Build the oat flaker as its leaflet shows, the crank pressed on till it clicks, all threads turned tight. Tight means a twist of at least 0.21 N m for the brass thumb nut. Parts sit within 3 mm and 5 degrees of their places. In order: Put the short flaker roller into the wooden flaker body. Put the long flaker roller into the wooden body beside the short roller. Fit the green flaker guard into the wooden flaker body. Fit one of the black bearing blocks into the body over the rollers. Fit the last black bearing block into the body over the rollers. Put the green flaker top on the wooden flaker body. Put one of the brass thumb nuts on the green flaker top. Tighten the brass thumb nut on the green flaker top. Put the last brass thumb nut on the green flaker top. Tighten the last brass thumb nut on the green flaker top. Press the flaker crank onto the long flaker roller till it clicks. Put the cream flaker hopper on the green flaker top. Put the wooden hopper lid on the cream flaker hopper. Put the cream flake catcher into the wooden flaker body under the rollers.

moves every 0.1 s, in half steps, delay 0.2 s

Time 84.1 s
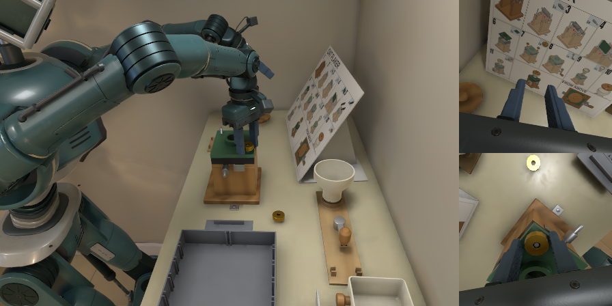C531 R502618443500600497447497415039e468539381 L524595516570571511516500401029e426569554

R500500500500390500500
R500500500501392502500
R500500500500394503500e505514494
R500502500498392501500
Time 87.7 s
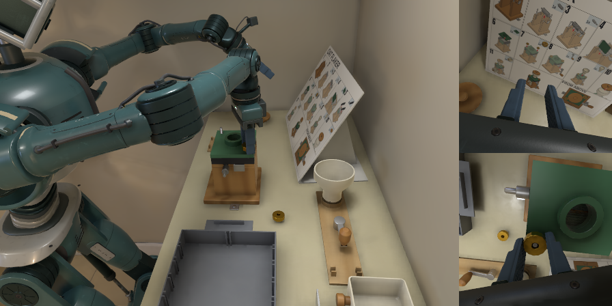C531 R503617443500600497494503600029e474555375 L524595515570571511516500401029e426569554

R498500504502606499500
R498500504500608497500
R499500506500608497500
R499500506502608499500e495482506
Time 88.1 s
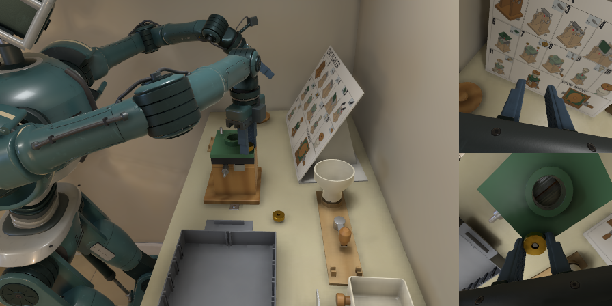C531 R503617442500600496566503575029e473552375 L524595515570571511516500401029e426569554

R500500507503608498500
R500500507502608496500
R502500509502608496500
R502500509502608496500
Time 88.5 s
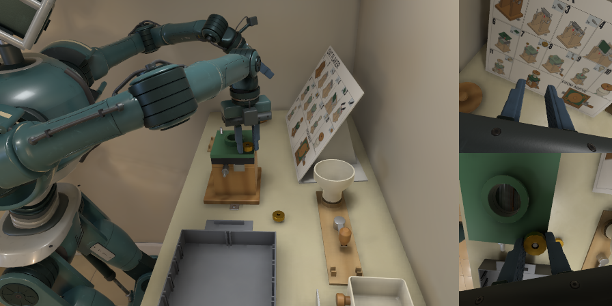C531 R502617442499600496600501505029e472549376 L524595515570571511516500401029e426569554

R502500509502608496500
R502500509499608496500e491478512
R503500508499606496500e491476514
R503500508499606496500e489476513
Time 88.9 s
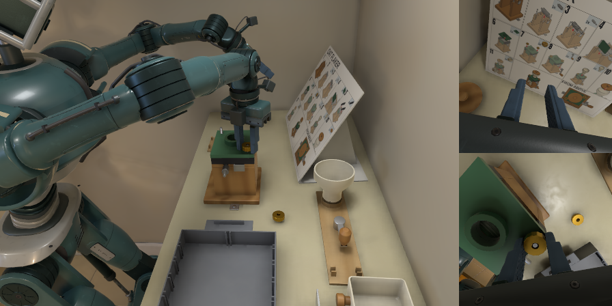C531 R502617442499600496574498432029e471546377 L524595515570571511516500401029e426569554

R503500508501608494500
R503500508499608496500
R503500508500606497500
R503500508500608497500
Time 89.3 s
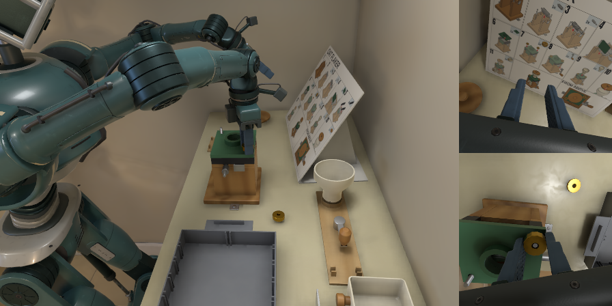C531 R502617442499600497504497400029e469542379 L524595515570571511516500401029e426569554

R503500508500608497500
R503500508500606497500
R502500506500608497500
R502500506500608497500e482474523
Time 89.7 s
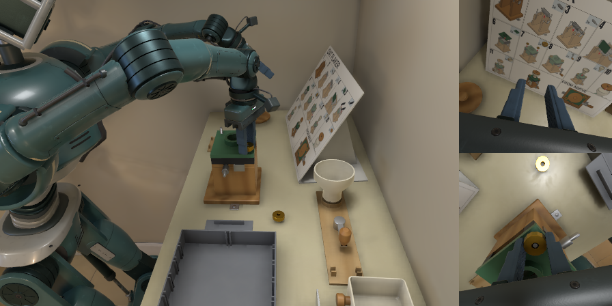C531 R502617443499600497440497420029e468539381 L524595515570571511516500401029e426569554

R502500506500608497500
R502500506500600497500
R500500507500564497500
R499500506
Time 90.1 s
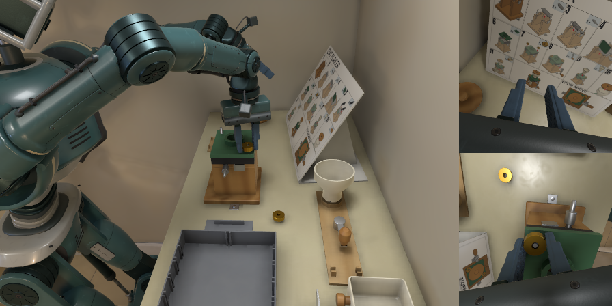C531 R503617443499600496401499486029e465534385 L524595515570571511516500401029e426569554

R499500506502504499500
hold
R499500506502500499510
R499500506502498499500
